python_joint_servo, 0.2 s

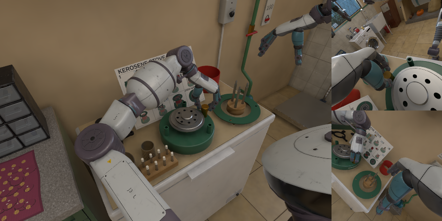R joints 37 104 31 111 110 -76 9, 595 -438 323, -1 0 -100, 94 34 -1, 119, tips 21 -14 152, 30 130 154, 6 130 155. L joints 129 17 -79 85 122 -81 -56, 679 -148 131, 0 0 -100, 57 82 0, 27, tips 22 -33 153, 34 -81 154, 8 -80 155. Torso joints 273. Camera 143 308 720, 68 -33 -66, -48 -88 -5
right.servo_j([0.644, 1.816, 0.534, 1.938, 1.920, -1.331, 0.164])
right.gripper.move(0.119)
right.move_thumb(0.021, -0.014, 0.152)
right.move_index(0.030, 0.130, 0.154)
right.move_middle(0.006, 0.130, 0.155)
left.servo_j([2.257, 0.302, -1.376, 1.482, 2.132, -1.418, -0.975])
left.gripper.move(0.027)
left.move_thumb(0.022, -0.033, 0.153)
left.move_index(0.034, -0.081, 0.154)
left.move_middle(0.008, -0.080, 0.155)
torso.move(0.273)

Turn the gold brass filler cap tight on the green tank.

left.servo_j([2.261, 0.311, -1.378, 1.493, 2.122, -1.394, -0.935])
left.move_thumb(0.022, -0.032, 0.153)
left.move_index(0.034, -0.082, 0.154)
left.move_middle(0.008, -0.081, 0.154)
